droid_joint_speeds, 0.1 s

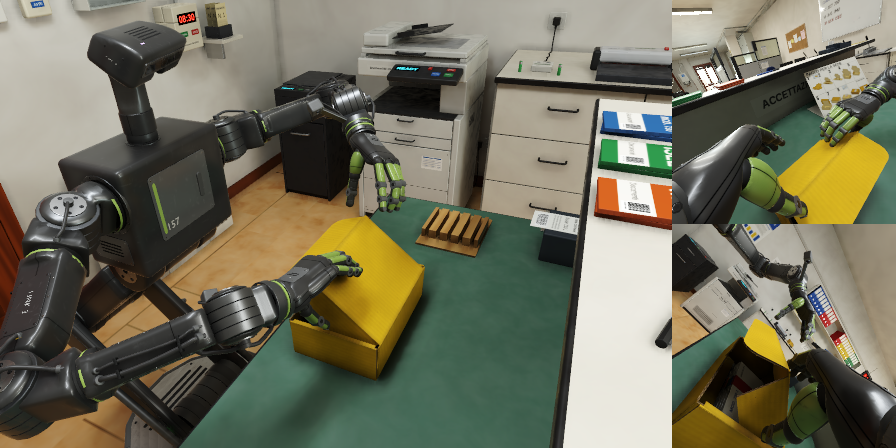R joints 66 54 -58 102 125 -45 -63, 497 -95 940, 31 52 -80, -1 84 55, 81, tips 15 -1 124, 21 95 126, 4 95 125, -13 95 122, -27 95 107. L joints 103 57 -83 116 88 -47 48, 478 92 1023, 6 -48 -87, -89 38 -27, 86, tips 15 1 126, 21 -100 126, 4 -100 125, -13 -101 121, -28 -99 105. Torso joints 289. Base. Camera 798 -637 1460, -40 75 -52, 89 44 -5

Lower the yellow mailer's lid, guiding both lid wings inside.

[0.00, 0.00, 0.00, 0.00, 0.00, 0.00, 0.00, 0.17, 0.000, 0.000, 0.000, 0.000, 0.000, 0.000, 0.000, 0.000, 0.000, 0.000, 0.000, 0.000, 0.000, 0.000, 0.000, 0.20, -0.27, -0.04, -0.06, -0.07, -0.50, 0.85, 0.16, 0.001, -0.014, 0.000, 0.000, 0.000, 0.000, 0.000, 0.000, 0.000, 0.000, 0.015, 0.000, 0.000, 0.000, 0.000, 0.000, 0.000, 0.000, 0.00]
